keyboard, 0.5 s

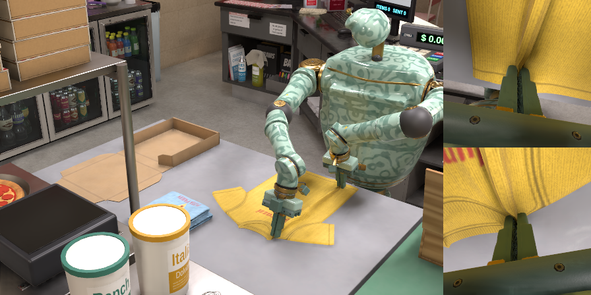R 152 944 1374, -19 96 -20, 76 2 -65, 3. L 408 944 1667, 16 97 18, -76 0 64, 3. Base. Camera 1810, -1 43 90, 100 1 0

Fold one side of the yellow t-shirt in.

R> a11 r38 w2 e2 x1 L> a2 r38 s6 e1 x2
